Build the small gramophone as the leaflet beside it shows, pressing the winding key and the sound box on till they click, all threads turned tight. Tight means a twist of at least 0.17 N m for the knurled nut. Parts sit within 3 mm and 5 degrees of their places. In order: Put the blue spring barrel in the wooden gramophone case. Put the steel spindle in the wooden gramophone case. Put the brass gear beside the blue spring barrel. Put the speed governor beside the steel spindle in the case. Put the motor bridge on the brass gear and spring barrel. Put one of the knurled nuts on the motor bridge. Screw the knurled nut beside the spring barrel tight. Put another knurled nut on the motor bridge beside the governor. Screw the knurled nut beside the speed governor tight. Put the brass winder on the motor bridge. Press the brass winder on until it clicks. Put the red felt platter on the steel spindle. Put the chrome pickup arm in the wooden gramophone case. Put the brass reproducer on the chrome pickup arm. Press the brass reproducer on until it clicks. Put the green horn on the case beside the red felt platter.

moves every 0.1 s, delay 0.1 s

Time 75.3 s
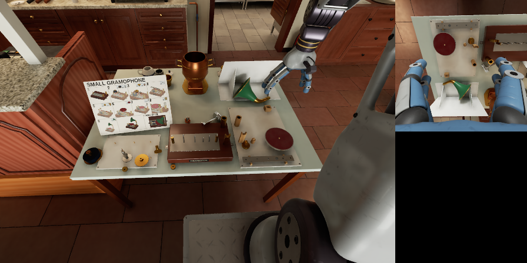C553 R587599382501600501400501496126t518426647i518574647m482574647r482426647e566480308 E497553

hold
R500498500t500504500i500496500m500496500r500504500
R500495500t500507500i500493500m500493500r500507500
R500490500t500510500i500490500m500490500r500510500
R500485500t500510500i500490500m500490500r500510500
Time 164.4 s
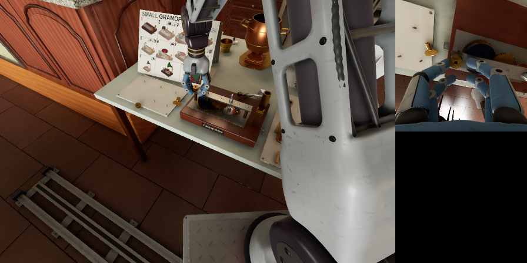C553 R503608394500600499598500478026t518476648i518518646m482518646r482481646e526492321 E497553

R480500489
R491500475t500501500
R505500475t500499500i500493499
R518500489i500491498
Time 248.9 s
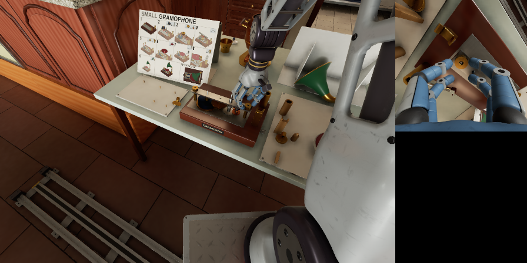C553 R551609373500600500405500470030t518477646i518522647m482522646r482478646e550478308 E497553

hold
R500500499
R500500498t501502501i500497500m500498501r500502501
Rt501504501i500495500m500496501r500504501
Ri500495500m500495500r500505500
Rt500505500i500495500m500494500r500506500
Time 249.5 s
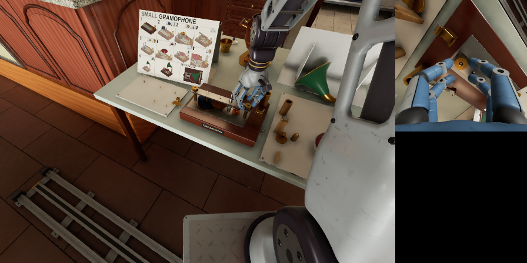C553 R551609373500600500405500470024t519480647i518520647m482520647r482480647e550478307 E497553

Rt500506500i500499500m500494500r500506500
Rt500503500m500495500r500506500
Rt500500499m500494500r500506500
Ri500499499m500494499r500506499
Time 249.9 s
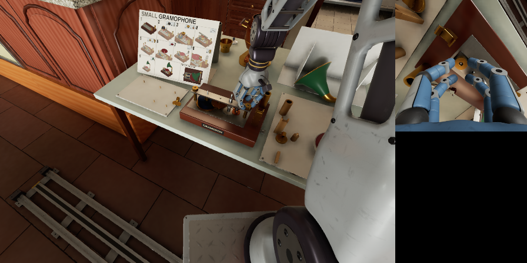C553 R551609373500600500405500470021t519482648i518520647m482514647r482486647e550478307 E497553

Rm500494499r500506499
Rm500495500r500506500
Rm500496500
Rm500500499r500501500
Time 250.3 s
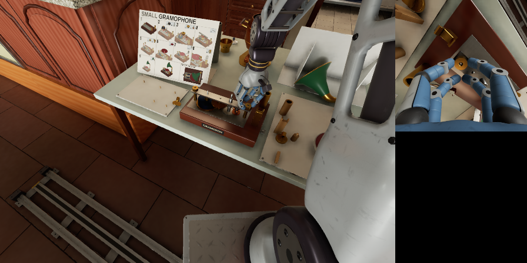C553 R551609373500600500405500470022t519481647i518519647m482508647r482493647e550478307 E497553

Rt500512496i500483494m500485492r500515492
Rt500524489i500467483m500469480r500531479
Rt500532481i500456471m500460468r500540467
Rt500531482i500457472m500461469r500539468
R500499500500503500500i500457472m500461470r500539469
R501499500500508500500t499530483
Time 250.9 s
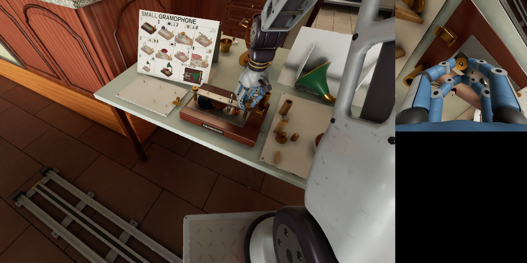C553 R551609373500600500404500472017t519484645i518517646m482504644r482495645e550478307 E497553

R502499500500512500500
R502499500500514500500
R502499501500514500500
R502499501500514500500
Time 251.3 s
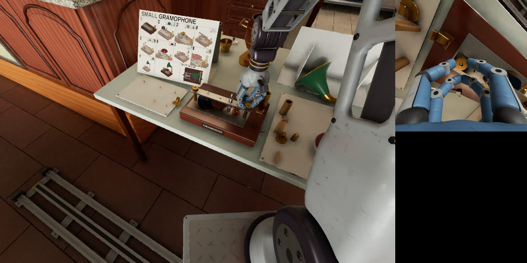C553 R552609373500600501400500491016t517484645i518517646m482504644r482495645e550478307 E497553

R502499500500514500500
R502499500500514500500
R501499500500512500500
hold
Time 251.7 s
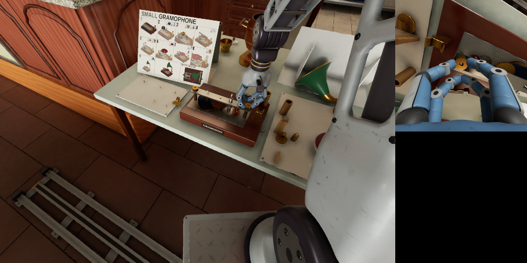C553 R552609373500600501400500508016t516484645i518517646m482504644r482495645e551478307 E497553

R500500500
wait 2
Rt502518492i499474488m500476486r500524486
Rt500502499i500497499m500497499r500503499
Rt500499500i500500501m500501500r500499500
Ri500501500
R500500500t500500499m500500499r500500499
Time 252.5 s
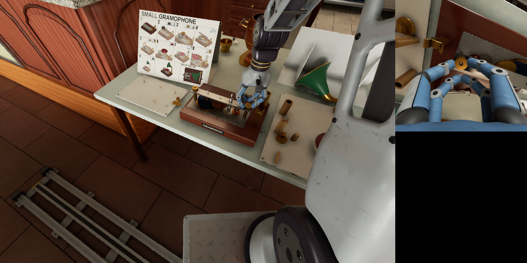C553 R552609373500600501401500511021t516482646i518519646m482507645r482493646e551478307 E497553

Rt500500499i500500499m500500499r500500499
Rt500496500i500503500m500503500r500497500
Rt502491501i500508500m500512501r500489501
Rt502491501i500509500m500515501r500485501
Rt502495500i500505500m500513501
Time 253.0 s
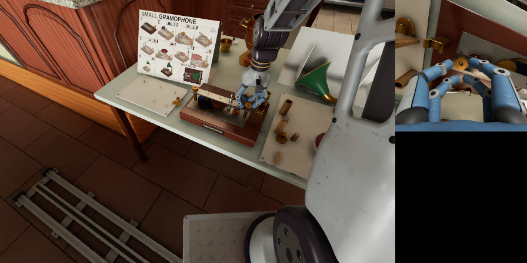C553 R552609373500600501401500511032t517476646i518523646m482513645r482487646e551478307 E497553

Rt501500500i500501500m500508501r500492500
Rt500503500i500498500
Ri500497500
hold
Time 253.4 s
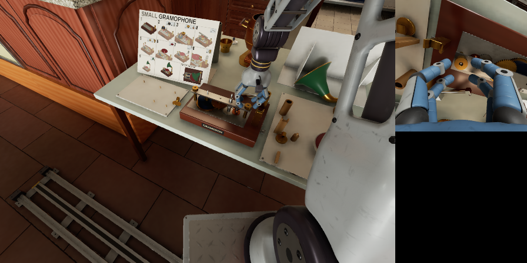C553 R552609373500600501401500511034t518475646i518525646m482523646r482477646e551478307 E497553

Rt500501500
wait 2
R500493500
R500484500t500501500m500499500r500501500
R497473501501500500500t500502499i500497499m500496499r500504499
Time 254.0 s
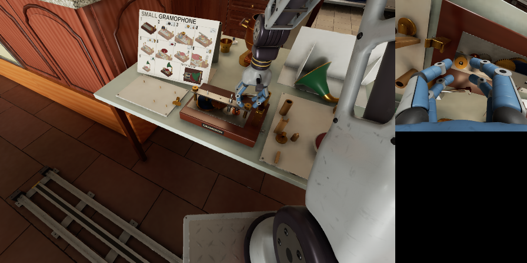C553 R552606373500600501401500511032t518476646i518524646m482523646r482477646e551477305 E497553

R490466503502501500500t500513496i500482494m500481494r500519494
R475470508506501499500t500502500i500498500m500499500r500501500
R461481514510501498500t500506499i500490498m500490497r500510497
R452491516513501497500t500494502i500508503m500509503r500491503
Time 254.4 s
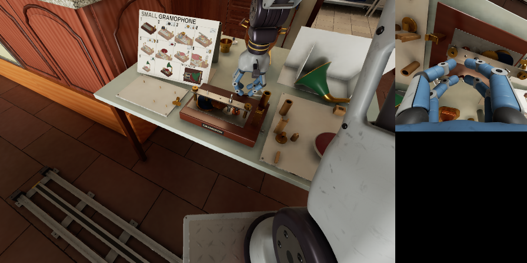C553 R545595376501600507401500512017t518483645i518515644m482514644r482485644e548473298 E497553

R449497516514501498500t500496502
R448499517514501498500
R448500517514501498500i500503501
R448501517514500498500
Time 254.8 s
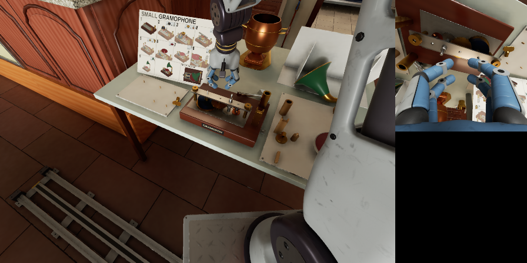C553 R520593385506595530401502514027t518478647i518521646m482521646r482479646e537473296 E497553

R449501517514501498500
R449502517514501498500
R449504516514501499500
R454513515514501498500
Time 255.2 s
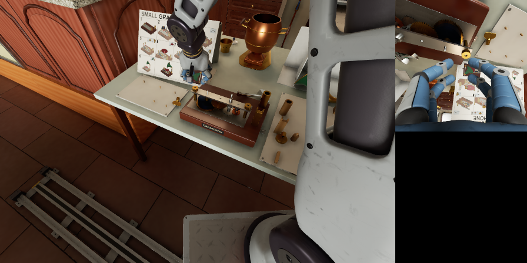C553 R497594392509587548401502516027t518478647i518522646m482521647r482479646e525477299 E497553

R459521514515501498500
R468531511515501498500
R478539507515501499500
R485544505514501499500
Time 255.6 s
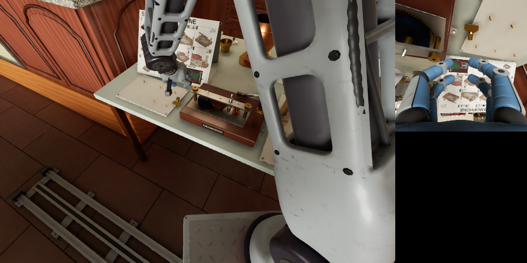C553 R483606398513575565402501517027t518478647i518522646m482521647r482479646e510487307 E497553

R488545504513500499500
R492539502510500499500
R495527501507500500500
R497514501504500500500
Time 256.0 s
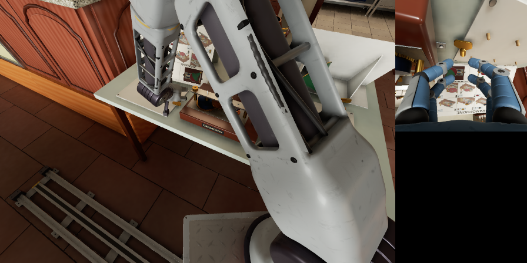C553 R479621399514565575402501518027t518478647i518522646m482521647r482479646e501498314 E497553

R499506501
hold
hold
R501500501498500500500
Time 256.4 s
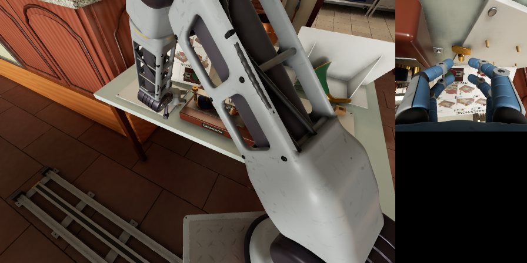C553 R478624399514563576402500518027t518478647i518522646m482521647r482479646e498502316 E497553

R501501503496501501500
R501501506491501502500
R501502509488500502500
R501503512488500502500
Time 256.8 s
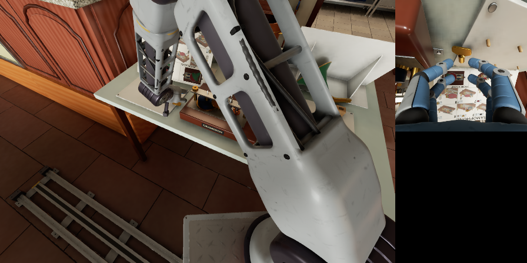C553 R479624401513572568402500519027t518478647i518522646m482521647r482478646e501501317 E497553

R501506513490500502500
R501507512494500502500
R502508510
R502506505
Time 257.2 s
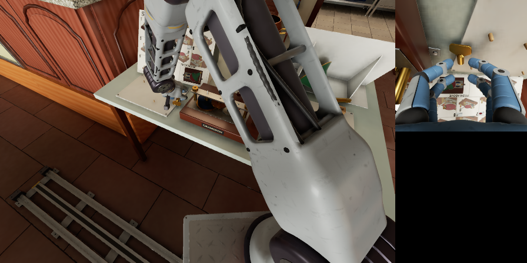C553 R480628406512578561402500519027t518478647i518522646m482521647r482478646e503503321 E497553

hold
hold
hold
R499501500
R499503500
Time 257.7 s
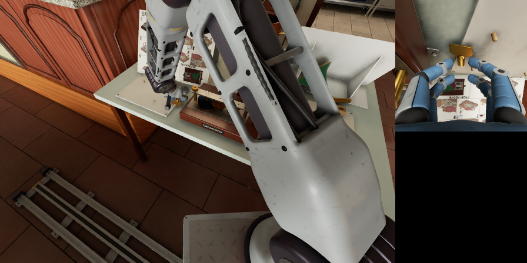C553 R480628407511578561402500519027t518478647i518522646m482521647r482478646e503503321 E497553

R500504500
R501505500
R500505500
R500507500
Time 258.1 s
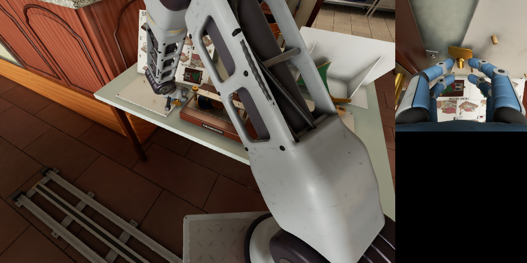C553 R480629407511578561402500519027t518478647i518521646m482521647r482478646e503504322 E497553

R501500500
hold
Ri500501501
hold
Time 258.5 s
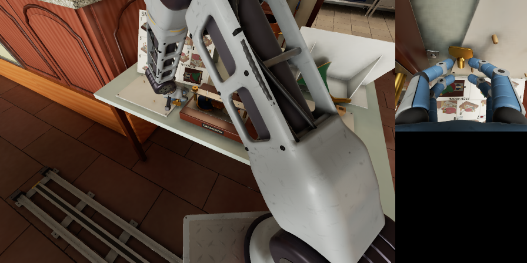C553 R480629407511578561402500519027t518478647i518521646m482521647r482478646e503504322 E497553

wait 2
R500500500
Rt500503499i500499500m500498500r500501500
Rt500506500i500495500m500495500r500504500
hold
Rt500505500i500495500m500495500r500504500
Rt500505500i500495500m500495500r500504500
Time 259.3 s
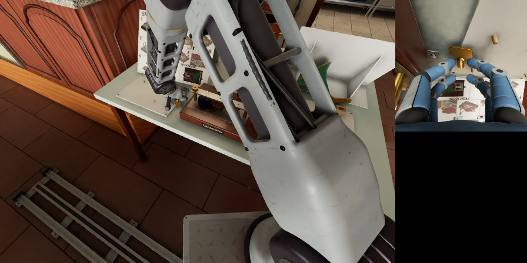C553 R480629407511578561402500519018t518484647i518518647m482517647r482482646e503504322 E497553

Rt500505500i500495500m500495500r500504500
Rt500505500i500495500m500495500r500504500
Rt501500500i500499500m500495500r500504500
Rm500495500r500504500
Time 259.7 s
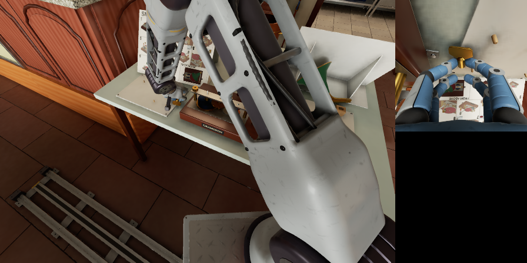C553 R480629407511578561402500519011t518488647i518515647m482512647r482486646e503504322 E497553

Rm500495500r500505500
Rm500495500r500505500
Rm500496500r500505500
Rr500505500
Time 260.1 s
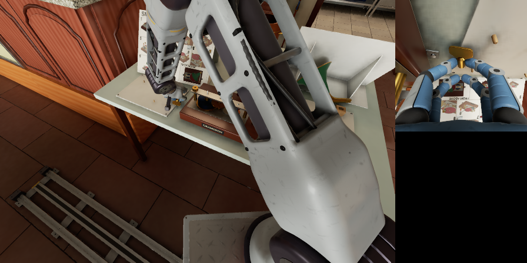C553 R480629407511578561402500519013t519486647i518515647m482506647r482491647e503504322 E497553

Rt500503499i500497499m500497499r500502499
Rt500507497i500490496m500491495r500508496
Rt500511495i500484494m500485492r500514493
hold
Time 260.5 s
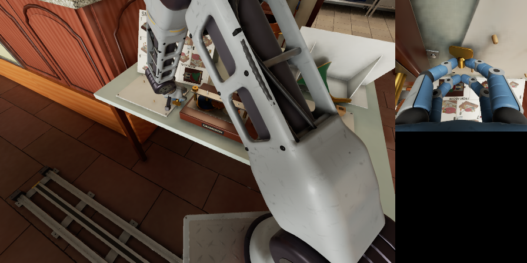C553 R480629407511578561402500519010t519488646i518514646m482505646r482493646e503504322 E497553

Rt500506498i500491497m500491496r500508496
Rt500505498i500493497m500493497r500506497
hold
hold
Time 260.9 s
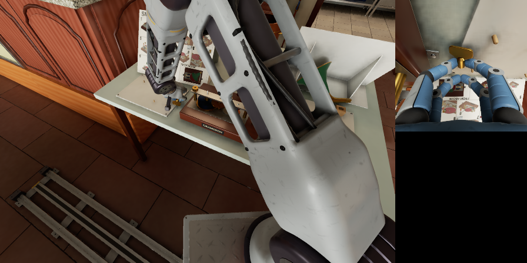C553 R480629407511578561402500519010t519488646i518514646m482505646r482493646e503504322 E497553

R500494500i500493498
R499488501
R495486506
R491490512500501500500
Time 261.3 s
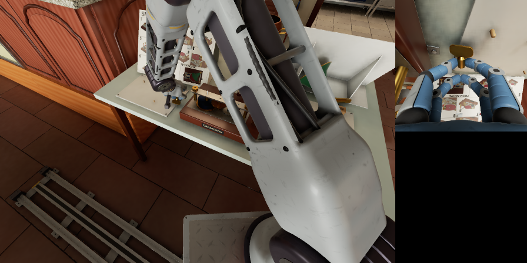C553 R479625408511578561402500519010t519488646i518514647m482505646r482493646e504502321 E497553

R490497513
R492503510
R496504506
hold
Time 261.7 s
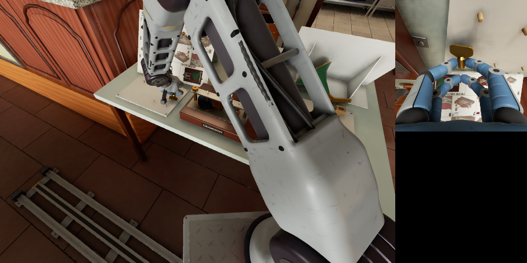C553 R476625412512578561402500520010t519488646i518514647m482505646r482493646e502505322 E497553

hold
hold
R500501500
R500503500
R500505500
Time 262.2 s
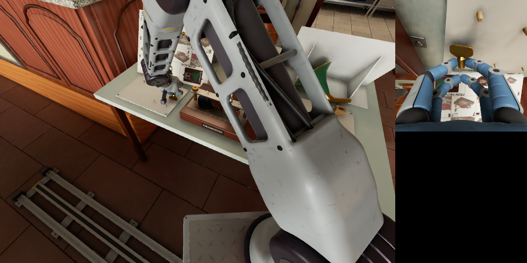C553 R476626412512578561402500519010t519488646i518514647m482505646r482493646e502505322 E497553

R500506500
R500506500
R500505500
R500505500
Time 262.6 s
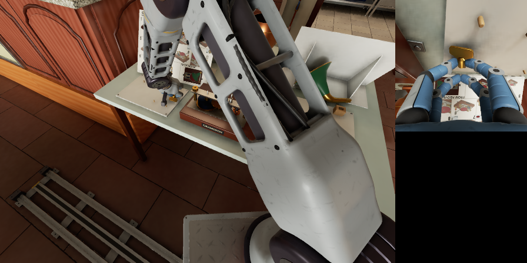C553 R476628412512578561402500519010t519488646i518514647m482505646r482493646e502507323 E497553

hold
hold
hold
Rt500503499i500494498m500495498r500504498
Rt500501500i500498500m500499500r500501500
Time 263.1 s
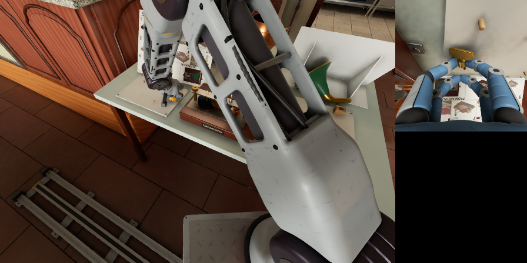C553 R476629412512578561402500519010t519488646i518514647m482505646r482492646e501508324 E497553

Rt500499500i500501500m500501500r500499500
hold
Rt500499500i500501500m500501500r500499500
Rt500499500i500502500m500501500
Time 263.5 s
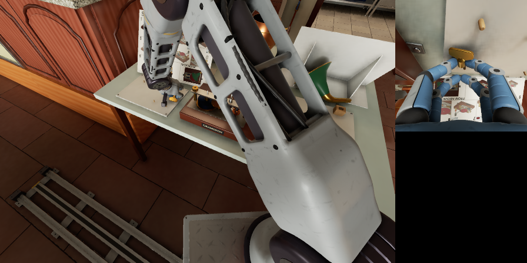C553 R476629412512578561402500519012t519487647i518515647m482506646r482491646e501508324 E497553

Rt500496500i500504500m500503500r500497500
Rt500492500i500509500m500509500r500491500
Rt500491500i500509500m500512500r500491500
Rt500492500i500508500
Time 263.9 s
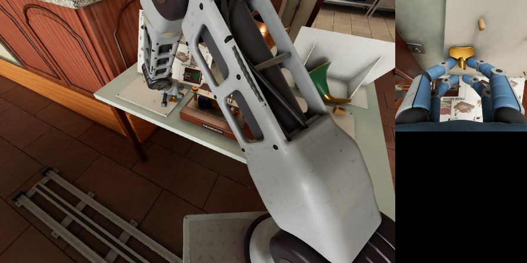C553 R476629412512578561402500519025t519480646i518521646m482513646r482485646e501508324 E497553

Rt500495500i500506500r500496500
Rm500503500
Rt500503500i500497500
hold
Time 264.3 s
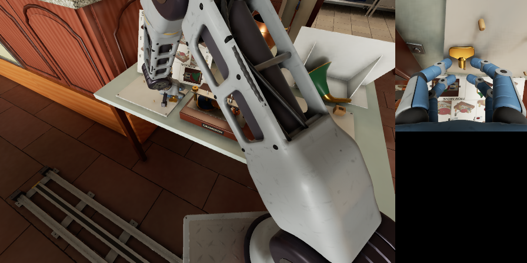C553 R476629412512578561402500519034t519476646i518526646m482519647r482481646e501508324 E497553

Rt500504500
Rt499500500i500499500
Rt500503499i500495499m500494498r500506498
Rt500505498i500493498m500492497r500508497
Rt500506498i500492497m500491497r500509497
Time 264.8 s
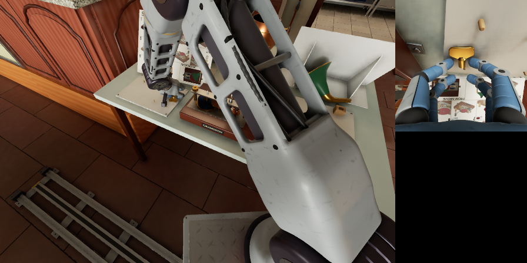C553 R476629412512578561402500519024t518480646i518520646m482517646r482483646e501508324 E497553

Rt500506499i500492498m500493498r500507498
Rt500497502i500503502m500507503r500493503
Rm500509503r500491503
Ri500506503
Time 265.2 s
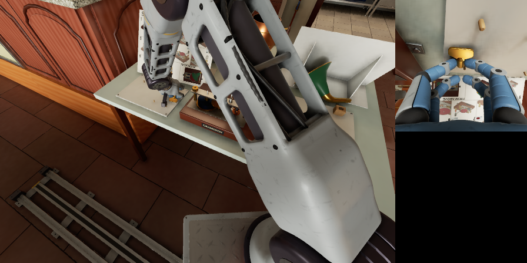C553 R476629412512578561402500519016t518483646i518516645m482513645r482487645e501508324 E497553

Ri500503501
R499496497
R498491492t500499500i500503500m500502500r500498500
R497484486501500500500t500498500m500502500r500498500
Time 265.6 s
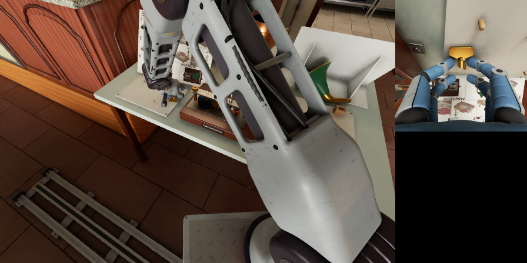C553 R475629412512578561402500519023t518481647i518519647m482519646r482481646e501507323 E497553

R497481482503500499500m500502500r500498500
R498488484508498498500
R499498490513497497500
R499505494516497497500
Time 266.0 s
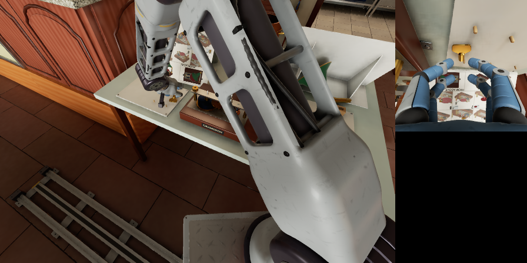C553 R475622405512573568402500518027t518479647i518521647m482521647r482479646e500502317 E497553

R498506495515496498500
R499505497511497498500
R499502498507499499500
hold
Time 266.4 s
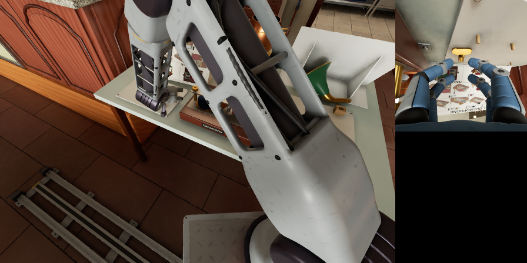C553 R474624403511559580401500514027t518479647i518522647m482521647r482479646e496505317 E497553

R500501500501500500500
hold
hold
R500501502500501500500
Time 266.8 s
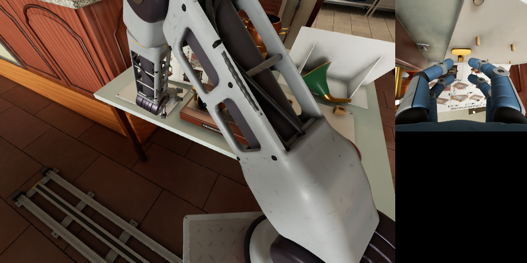C553 R474624403511556582401500513027t518479647i518522647m482521647r482479646e495506317 E497553

R500503504500503500500
R501506509500504500500
R501507513501504500500
R502507513
